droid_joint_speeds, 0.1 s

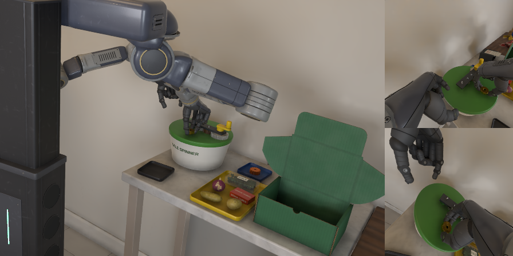R joints 57 71 -105 112 30 -75 80, 476 -208 961, 0 0 -100, 97 -25 0, 20, tips 16 25 124, 24 61 125, 7 60 125, -10 43 56, -22 41 51. L joints 8 53 -50 65 68 -63 5, 549 -98 1012, -31 -42 -85, -77 63 -3, 32, tips 15 -14 124, 15 -79 125, 6 -44 74, -10 -40 66, -21 -39 59. Torso joints 668. Base. Camera -841 -644 1518, 88 29 -37, 36 -93 12

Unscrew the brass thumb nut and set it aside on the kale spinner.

[0.01, -0.01, -0.02, 0.01, -0.02, 0.00, 0.01, 0.95, 0.000, 0.000, 0.000, 0.000, 0.000, 0.000, 0.000, 0.000, 0.000, 0.000, 0.000, 0.000, 0.000, 0.000, 0.000, -0.02, 0.02, 0.01, -0.02, 0.00, -0.02, 0.04, 0.67, 0.000, 0.000, 0.000, 0.000, 0.000, 0.000, 0.000, 0.000, 0.000, 0.000, 0.000, 0.000, 0.000, 0.000, 0.000, 0.000, 0.000, 0.000, 0.00]
